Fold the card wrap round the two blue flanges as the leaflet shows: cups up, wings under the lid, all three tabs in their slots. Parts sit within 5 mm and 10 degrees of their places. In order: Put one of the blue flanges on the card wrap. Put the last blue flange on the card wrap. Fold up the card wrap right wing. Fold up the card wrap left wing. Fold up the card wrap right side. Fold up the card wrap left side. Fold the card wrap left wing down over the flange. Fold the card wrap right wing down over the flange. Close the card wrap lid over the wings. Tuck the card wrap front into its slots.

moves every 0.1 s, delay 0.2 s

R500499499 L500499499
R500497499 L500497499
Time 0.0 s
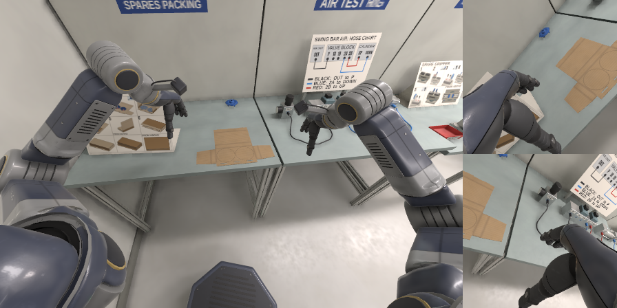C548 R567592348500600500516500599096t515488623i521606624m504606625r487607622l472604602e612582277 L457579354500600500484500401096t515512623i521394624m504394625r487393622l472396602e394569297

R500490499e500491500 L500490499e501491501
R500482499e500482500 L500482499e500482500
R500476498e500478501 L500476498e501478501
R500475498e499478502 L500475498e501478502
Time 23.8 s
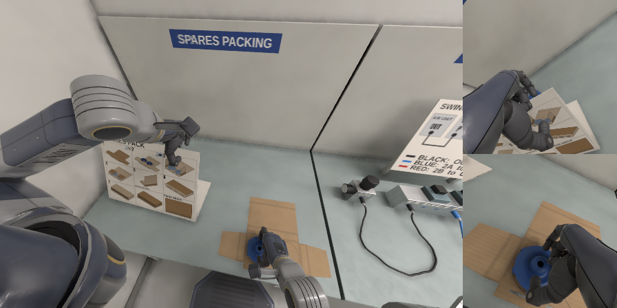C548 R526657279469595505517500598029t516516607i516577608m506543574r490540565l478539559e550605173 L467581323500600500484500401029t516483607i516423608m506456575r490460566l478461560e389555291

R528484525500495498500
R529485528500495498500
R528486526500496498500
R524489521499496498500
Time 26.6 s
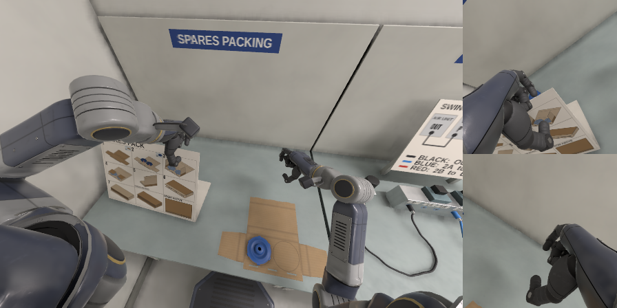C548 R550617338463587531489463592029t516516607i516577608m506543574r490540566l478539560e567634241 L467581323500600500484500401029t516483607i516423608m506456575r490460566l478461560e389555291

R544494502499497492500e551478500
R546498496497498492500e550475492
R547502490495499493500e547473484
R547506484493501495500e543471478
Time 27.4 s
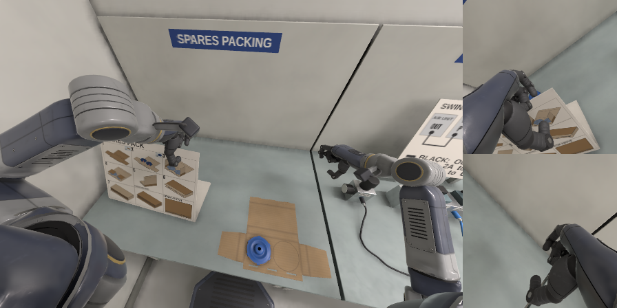C548 R590615336481596521476475594029t516516607i516577608m506543574r490540566l478539560e608613236 L467581323500600500484500401029t516483607i516423608m506456575r490460566l478461560e388555291

R539509469491506500500e516472470
R534509469491506500500e511474473
R529508472492505500500e508478477
R524506476494505501500e506481481
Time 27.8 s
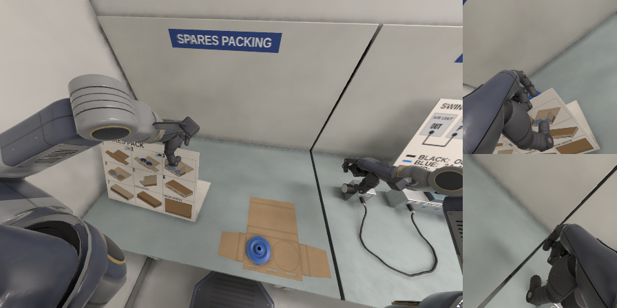C548 R611620322484598507485490598029t516516607i516577608m506543574r490540566l478539560e618598219 L467581323500600500484500401029t516483607i516423608m506456575r490460566l478461560e388555291

R519504480495504501500e504485484
R513502485497503500500e502489489
R506501491498502500500e501494494
R502500495
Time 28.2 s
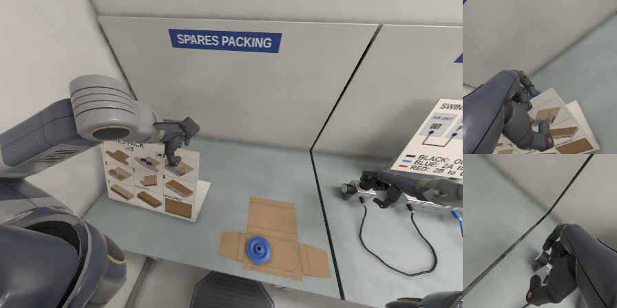C548 R621623312483598500492499600029t516516607i516577608m506543574r490540566l478539560e620591212 L467581323500600500484500401029t516483607i516423608m506456575r490460566l478461560e388555291

R500500498
hold
hold
hold
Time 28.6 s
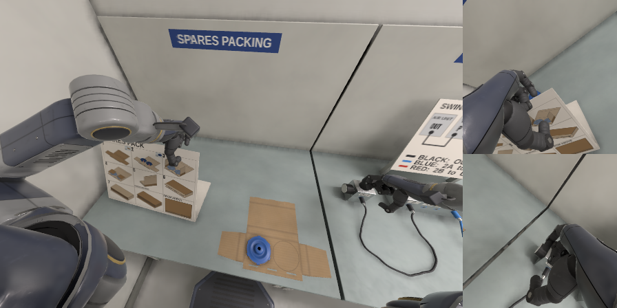C548 R622624310483598499493500600029t516516607i516577608m506543574r490540566l478539560e620591211 L467581323500600500484500401029t516483607i516423608m506456575r490460566l478461560e388555291

hold
R498499500
hold
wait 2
B500500502
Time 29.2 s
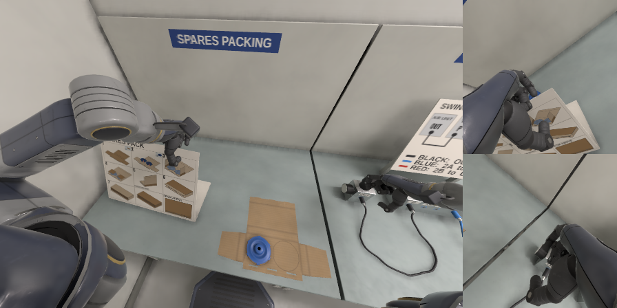C548 R622624310483598499493500600029t516516607i516577608m506543574r490540566l478539560e620591211 L467581323500600500484500401029t516483607i516423608m506456575r490460566l478461560e388555291

B500501508
B500501518
R498499499 B500502528
B500502537
B500503546
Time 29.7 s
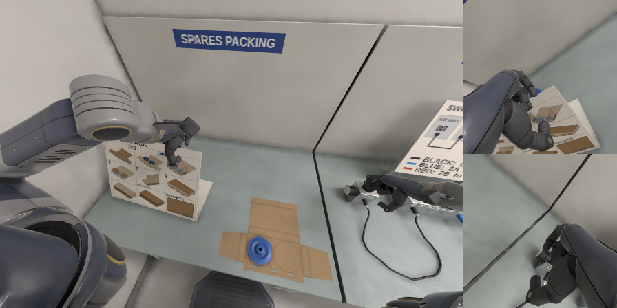C548 R622624310483598499493500600029t516516607i516577608m506543574r490540566l478539560e620591213 L467581323500600500484500401029t516483607i516423608m506456575r490460566l478461560e387555289

B500504554
B499504561
B499504567
B500505572
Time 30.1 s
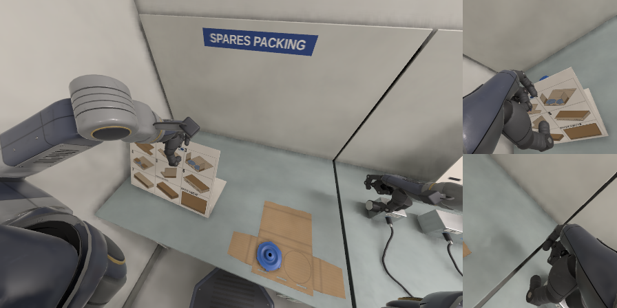C548 R622624310483598499493500600029t516516607i516577608m506543574r490540566l478539560e620591214 L467581323500600500484500401029t516483607i516423608m506456575r490460566l478461560e386555288

B500505575
B499505577
B499505579
B500505579
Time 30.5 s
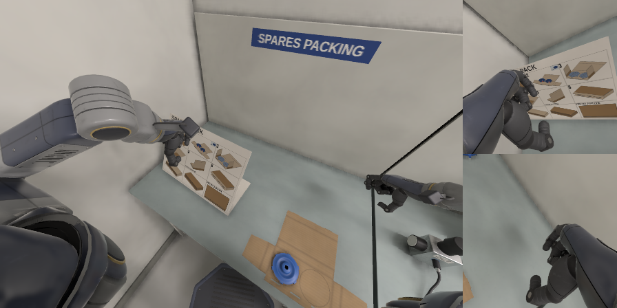C548 R622624310483598499493500600029t516516607i516577608m506543574r490540566l478539560e620591215 L467581323500600500484500401029t516483607i516423608m506456575r490460566l478461560e386555287

B500505577
B499505574
B499505570
B500504565
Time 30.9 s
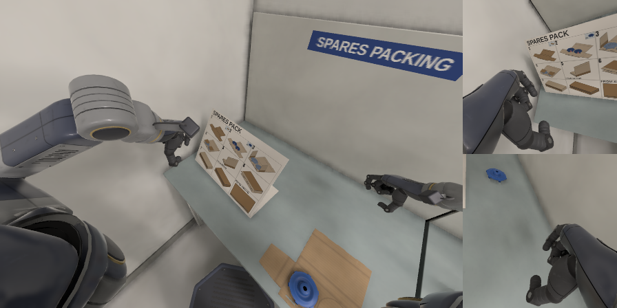C548 R622624310483598499493500600029t516516607i516577608m506543574r490540566l478539560e620591214 L467581323500600500484500401029t516483607i516423608m506456575r490460566l478461560e386555287

B500504559
B500503552
B500503543
B500502534
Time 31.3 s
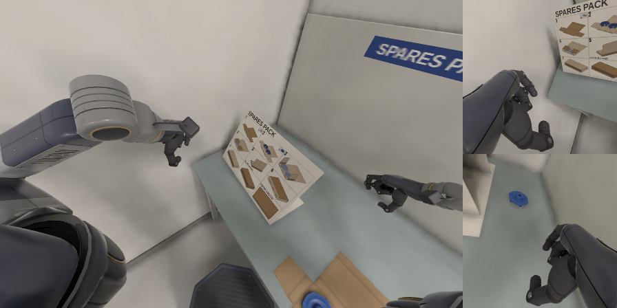C548 R622623310483599499493500600029t516516607i516577608m506544574r490540566l478539560e620591213 L467581323500600500484500401029t516483607i516423608m506456575r490460566l478461560e387555289

B500502525
B500501515
hold
hold
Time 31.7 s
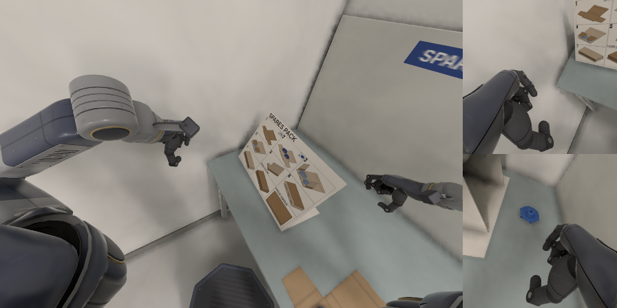C548 R622623310483599499493500600029t516516607i516577608m506543574r490540566l478539560e620591211 L467581323500600500484500401029t516483607i516423608m506456575r490460566l478461560e389555291

R500501501 B500500500
R497506511500499499500
R493512523500498499500
R490518534500497498500
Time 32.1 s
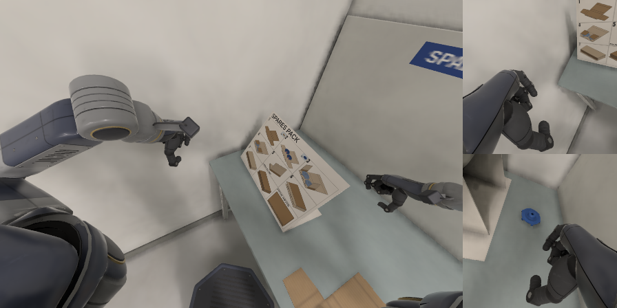C548 R622624311483599499493500600029t516516607i516577608m506543574r490540566l478539560e620591213 L467581323500600500484500401029t516483607i516423608m506456575r490460566l478461560e388555291

R489523542501496497500e505504538
R488525545501496497500e504502541
R488525545501496497500
R488524545501496497500
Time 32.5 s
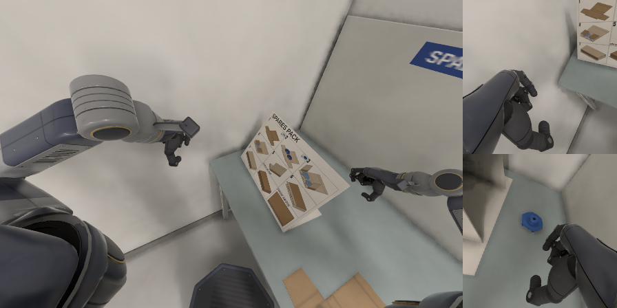C548 R618633327486599498488500599029t516516607i516577608m506544574r490540566l478539560e622593229 L467581323500600500484500401029t516483607i516423608m506456575r490460566l478461560e388555291

R489524546501496497500
R489524546502496497500e491501546
R488523544502496497500
R490519537501497497500
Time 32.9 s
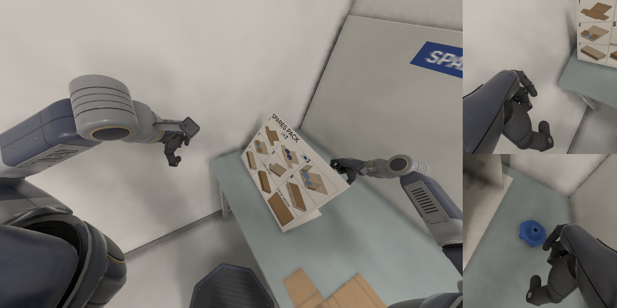C548 R613644348489599497482501598029t516516607i516577608m506544574r490540566l478539560e620594249 L467581323500600500484500401029t516483607i516423608m506456575r490460566l478461560e388555291

R493515528501498498500
R496507515
R498501504501500499500
R500499499
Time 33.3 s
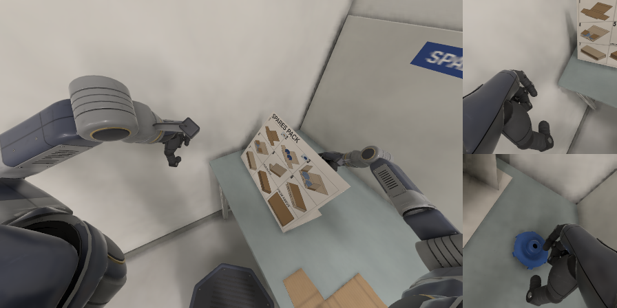C548 R610653362492600497477501597029t516516607i516577608m506544574r490540566l478539560e615594262 L467581322500600500484500401029t516483607i516423608m506456575r490460566l478461560e388555290

hold
hold
hold
R494503510501500497500
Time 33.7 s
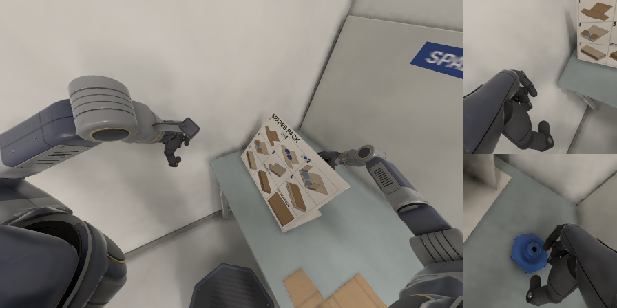C548 R610653363493600498477500597029t516516607i516577608m506544574r490540566l478539560e615595262 L467581322500600500484500401029t516483607i516423608m506456575r490460566l478461560e388555290

R490508519502500495500
R490513518502500495500
R492516512
R495516506501500498500
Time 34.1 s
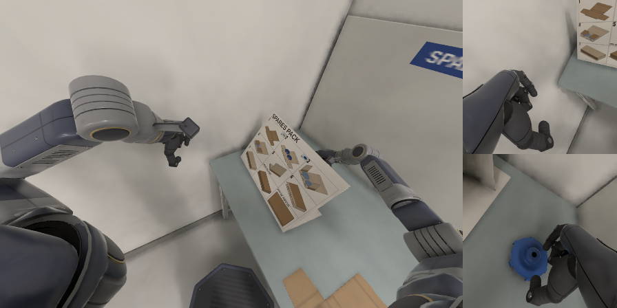C548 R607656368498600500477500597029t516516607i516577608m506544574r490540566l478539560e612595268 L467581322500600500484500401029t516483607i516423608m506456575r490460566l478461560e388555290

R499514501
R501507499
hold
hold
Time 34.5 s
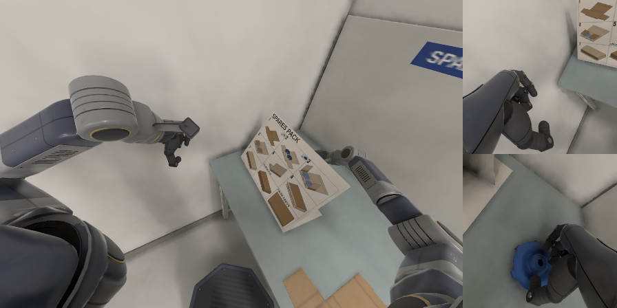C548 R606662371500600500477500597029t516516607i516577608m506544574r490540566l478539560e609597270 L467581322500600500484500401029t516483607i516423608m506456575r490460566l478461560e388555290

R499501499t501504499i501496500
Rt502512499i502488500e500498502
Rt502513499
R500500498i501489500
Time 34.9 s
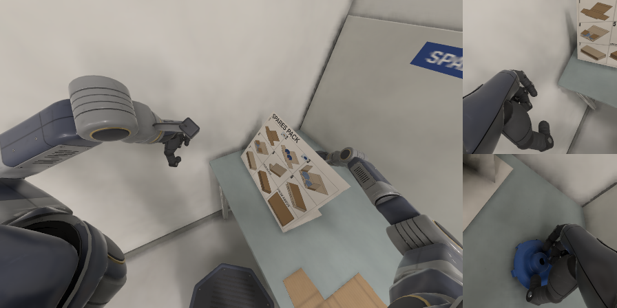C548 R606663371500600501477499597026t516518607i516575607m506544574r490540566l478539560e609597270 L467581322500600500484500401029t516483607i516423608m506456575r490460566l478461560e388555290

Rt500499500i499500500
Rt499496499i500497498m500500499r500500499l501500499
R500501499t500499498i501495497m500500497r500500497l501500497
Rt500502499i501494498
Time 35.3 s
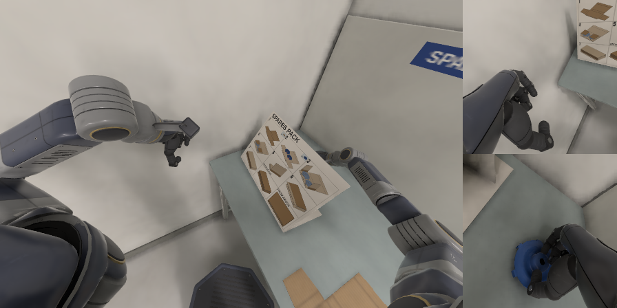C548 R606663371500600501477499597017t517524607i517568608m506544574r490540566l478539559e609596270 L467581322500600500484500401029t516483607i516423608m506456575r490460566l478461560e388555290

Rt500501500i500498500m500500497r500500497
Rt500503500i500497500m500500497r500500497l500500498
Rt500503499i501496499m500500497l500500498
Rm500500497r500500497l500501498
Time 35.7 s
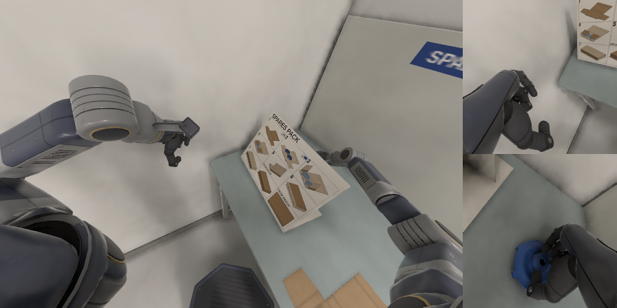C548 R606663371500600500477500597017t517523606i517567607m506544570r490540562l479540556e609596270 L467581322500600500484500401029t516483607i516423608m506456575r490460566l478461560e388555290

Rt500503498i501495498m500500497r500500497l501501498
Rt500504498i501494498m500500497l501501498
Ri501493498m500500497r500501498l500501498
Rm500500497l500500498e495507501
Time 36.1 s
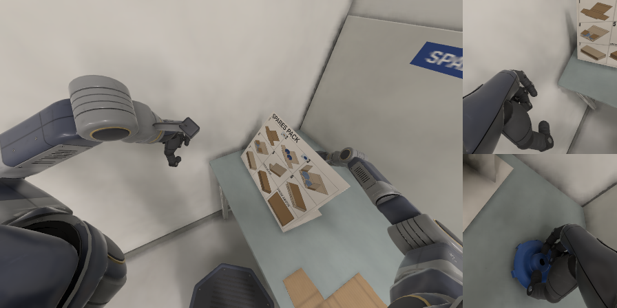C548 R606663371500600500477500597017t517524607i518567608m506544567r490540559l479540554e609596270 L467581322500600500484500401029t516483607i516423608m506456575r490460566l478461560e388555291

Rm500501498r500501498l500501498e490513500
Re488515500
Re487515501
Rm500501499r499502499e486515502
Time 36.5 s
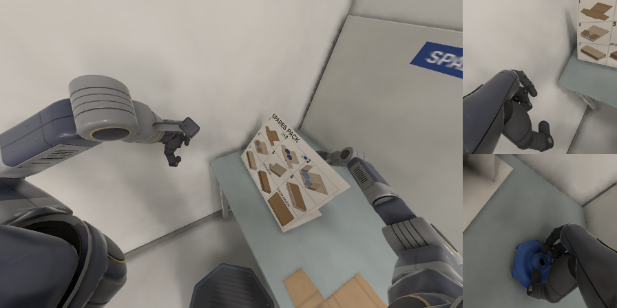C548 R606663371500600501477499597017t517524607i518567608m506544563r490541557l479542551e606601270 L467581322500600500484500401029t516483607i516423608m506456575r490460566l478461560e388555290

Re485514503
Re485512503
Re485511504
Re485510505
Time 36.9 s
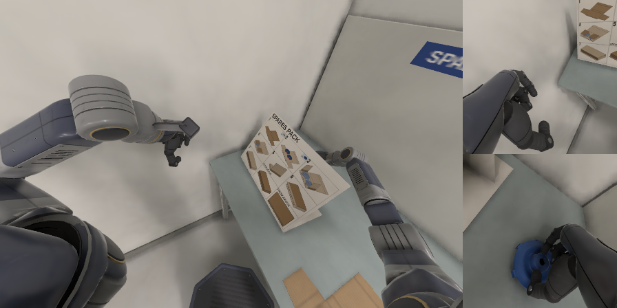C548 R606663371500600501477499597017t517524607i518567608m506545563r490543556l478542551e600607270 L467581322500600500484500401029t516483607i516423608m506456575r490460566l478461560e388555290

Re484509505
Re484508506
Re484507506
Re485506507
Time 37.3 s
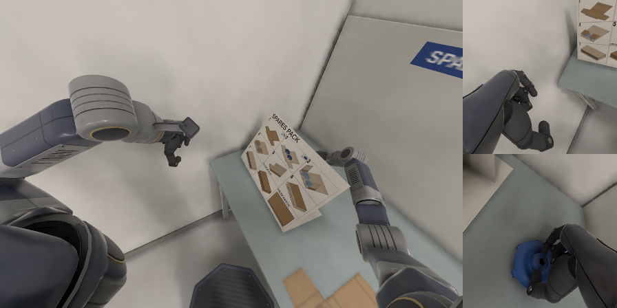C548 R606663371500600501477499597017t517524607i518567608m506545563r490543556l478542551e594611272 L467581322500600500484500401029t516483607i516423608m506456575r490460566l478461560e388555290

R500500499
R500499499
R500496499
R500492498
